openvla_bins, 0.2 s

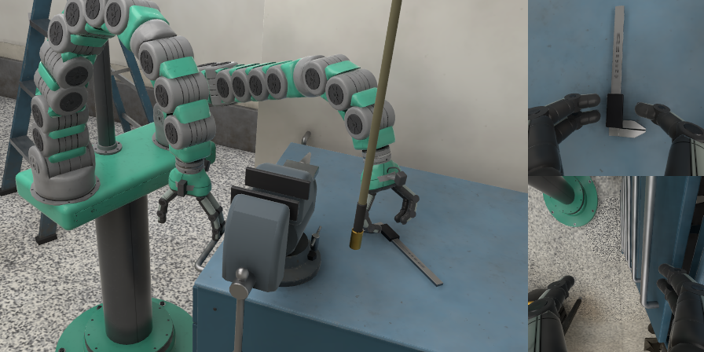R -164 108 1385, -6 86 51, 94 22 -25, 118, tips 0 -68 145, 12 67 147, -12 67 147. L 274 110 1349, 22 96 19, -91 27 -31, 43, tips 0 33 133, 12 -27 130, -12 -27 130. Camera 917, 6 -85 -52

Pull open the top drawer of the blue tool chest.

128 128 128 128 128 128 239 128 128 128 128 128 128 128 128 128 131 131 127 127 129 128 81 128 127 128 128 128 128 128 128 128
